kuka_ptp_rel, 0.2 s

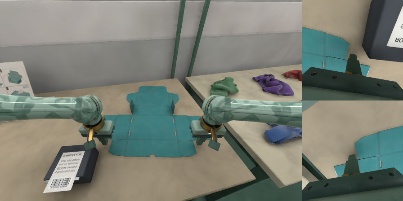R joints 100 51 -103 120 109 -93 99, 438 -209 831, 0 0 -100, 2 100 0, 0. L joints 107 48 -111 120 108 -86 97, 440 203 831, 1 0 -100, 2 100 0, 0. Torso joints 240. Base. Head 0 41. Camera 193 0 1282, 76 0 -65, 0 -100 0

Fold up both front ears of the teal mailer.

R: PTP_REL {A1 -1.74, A2 0.57, A3 -0.52, A4 0.79, A5 -2.67, A6 1.19, A7 0.19}
L: PTP_REL {A1 -1.45, A2 0.49, A3 -0.91, A4 0.75, A5 -2.79, A6 1.40, A7 0.35}
